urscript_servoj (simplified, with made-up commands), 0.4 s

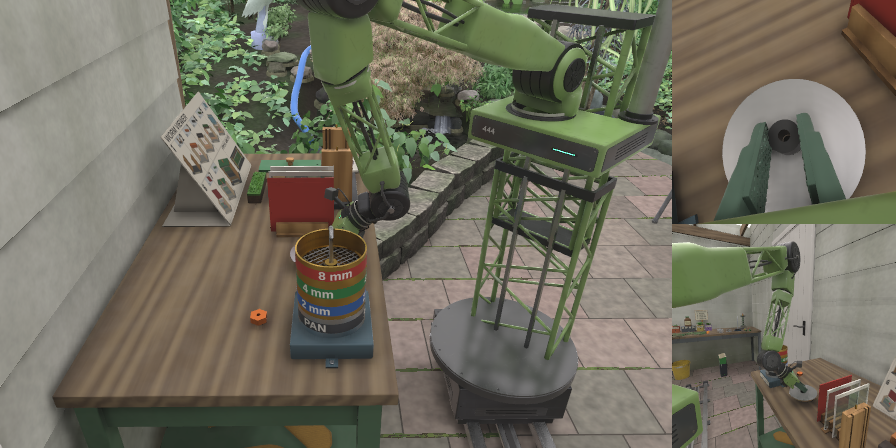R joints 6 66 138 -143 64 19, 665 -199 829, 42 -59 -69, -82 -58 0, 25. Torso joints 816. Base. Camera 1316 622 1499, -57 -65 -50, -75 66 0
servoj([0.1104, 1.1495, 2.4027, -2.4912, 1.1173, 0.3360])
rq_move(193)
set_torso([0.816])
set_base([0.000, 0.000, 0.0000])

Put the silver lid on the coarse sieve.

servoj([0.0882, 0.9743, 2.4265, -2.4789, 1.0067, 0.2168])
rq_move(255)
